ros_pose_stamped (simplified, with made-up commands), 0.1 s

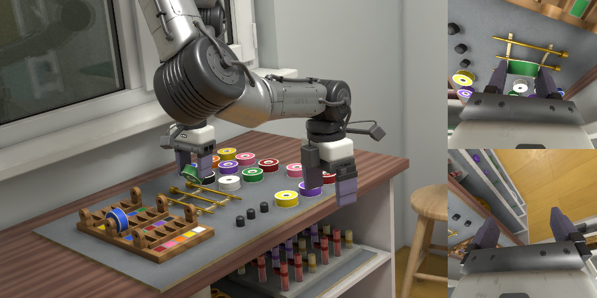R 329 -118 147, 0 0 -100, 64 -77 1, 94. L 2 101 109, -5 -1 -100, -89 45 4, 53. Camera 453 -1286 628, -25 92 -31, 97 23 -10
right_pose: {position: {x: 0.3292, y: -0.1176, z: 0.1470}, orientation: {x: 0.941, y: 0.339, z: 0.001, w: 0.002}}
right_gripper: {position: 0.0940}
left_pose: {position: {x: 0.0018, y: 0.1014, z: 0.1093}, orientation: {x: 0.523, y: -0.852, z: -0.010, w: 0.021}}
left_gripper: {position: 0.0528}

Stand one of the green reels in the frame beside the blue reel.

right_pose: {position: {x: 0.3292, y: -0.1178, z: 0.1470}, orientation: {x: 0.941, y: 0.339, z: 0.001, w: 0.003}}
left_pose: {position: {x: -0.0266, y: 0.0734, z: 0.1137}, orientation: {x: 0.514, y: -0.852, z: 0.033, w: 0.091}}
left_gripper: {position: 0.0470}
